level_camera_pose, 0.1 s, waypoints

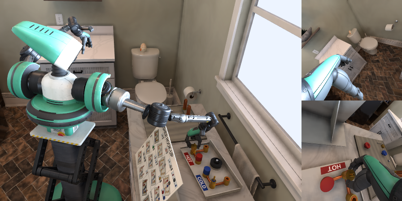R 297 1010 1038, 17 98 -11, -85 21 48, 29, tips 14 24 124, 24 68 125, 6 68 125, -10 40 61, -21 40 56. L -394 647 1535, 0 100 0, -22 0 -97, 96, tips 15 12 123, 21 -106 124, 4 -106 125, -13 -107 122, -28 -104 102. Base. Camera 1884, 3 56 83, 100 -4 0
R574752509517598489415521548029t500500500i500500500m500500500r500500500l500500500 L402662634500600500478500403096t500500500i500500500m500500500r500500500l500500500 B500500500

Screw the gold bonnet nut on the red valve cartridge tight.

R575753510504598479484522596015t503514497i499493499m500495498r500501495l500501497 L401662634500600500478500403096
